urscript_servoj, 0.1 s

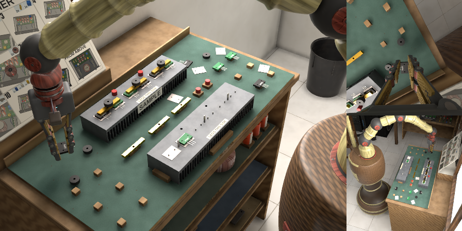R joints 27 39 23 66 0 50 58, 668 -329 88, 1 -1 -100, 100 8 1, 21. Torso joints 221. Base. Camera 616 502 890, -20 -72 -67, -96 28 -2
servoj([0.4776, 0.6784, 0.4080, 1.1541, 0.0008, 0.8792, 1.0167])
rq_move(214)
set_torso([0.221])
set_base([0.000, 0.000, 0.0000])

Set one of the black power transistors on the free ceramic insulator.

servoj([0.4852, 0.5411, 0.4671, 1.3037, -0.0082, 0.8285, 1.2332])
rq_move(254)
